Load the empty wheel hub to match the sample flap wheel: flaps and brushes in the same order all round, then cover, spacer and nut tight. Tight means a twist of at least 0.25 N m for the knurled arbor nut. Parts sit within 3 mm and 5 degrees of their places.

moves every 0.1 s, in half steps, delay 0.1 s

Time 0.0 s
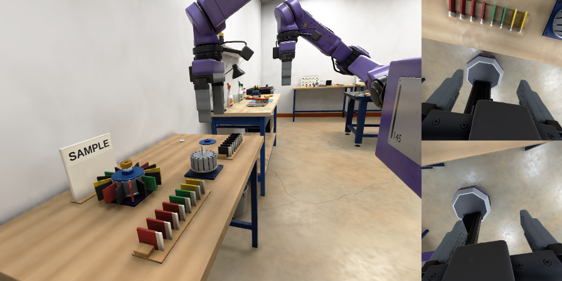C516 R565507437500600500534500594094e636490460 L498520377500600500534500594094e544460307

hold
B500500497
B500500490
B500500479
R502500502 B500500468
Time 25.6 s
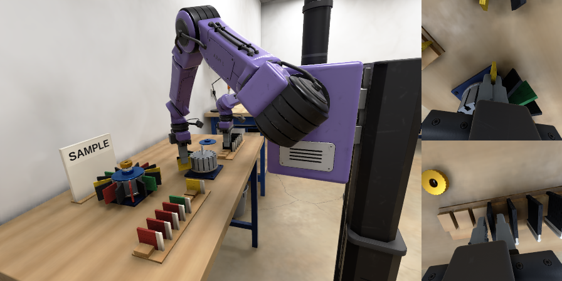C516 R515583506500600500536500593019e595505519 L466576443500600500459500591005e494469383

R500500498500500500481 L500502500500500500514
hold
L500500500
hold
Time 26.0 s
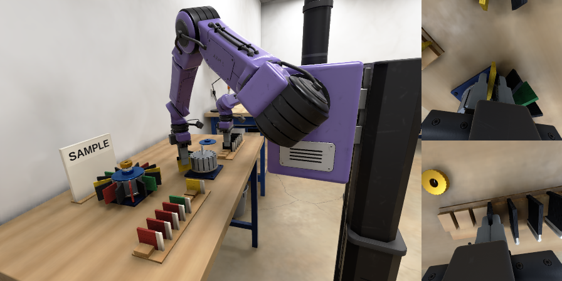C516 R515583506500600500536500593005e595505519 L466577443500600500459500591019e494469383

R500498500
R500482500 L500488500
R500462500 L500478500
R494448497500498500500 L500466500
R485446491500494500500 L501464494
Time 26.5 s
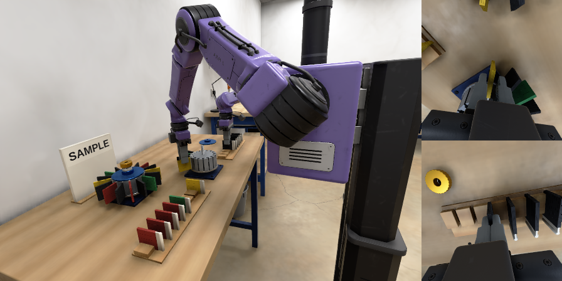C516 R515577506499600500535500594005e596504519 L466573443500600500459500591019e494468382

R460452477500482498500e462482499 L500464478500504500500
R435458461500472498500 L496468456500512500500
R411462443500462498500 L492478422500520498500
R400464428500456500500 L487486395500528498500e483460419
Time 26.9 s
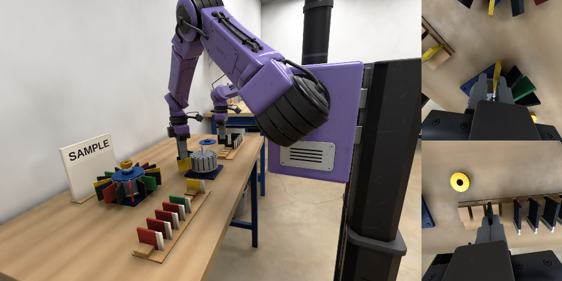C516 R507570501501600500524500597005e590501518 L466568438499600500463499593019e495464378

R401466418500452502500 L488494375500532498500e480462405
R408468411500450502500 L487500367498534500500e482466401
R418470408500450502500 L489504364498536500500e484472399
R426472404498450502500 L489506364498536500500e488478399
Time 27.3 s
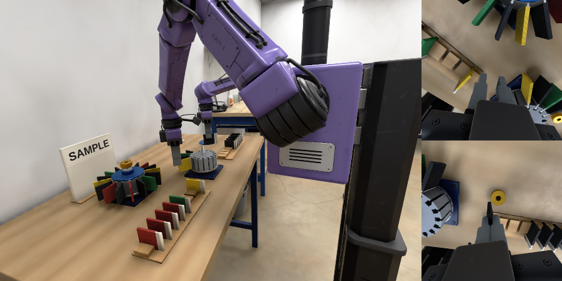C516 R488564485501600500491500600005e566495512 L463567414500600501485499599019e491456358

R433476399498450502500 L489508364498536500500e491484394
R439478393498450502500 L487510363498536500500
R449482388500450502500e424496450 L487510363498536500500
R456488383500450500500e427502448 L487510363498536500500
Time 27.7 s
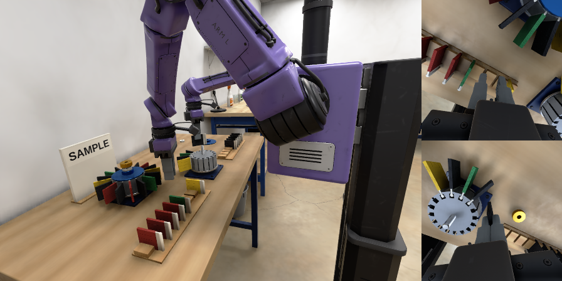C516 R477560467500600500461500592005e551493504 L461569390500600501507499600019e490453338

R466496380500452500500e431510447 L489510366498534500500
R474500382500452502500 L489510370498534500500
R483508391500458502500 L490508384498530498500
R490514404498464502500 L492508402498526498500
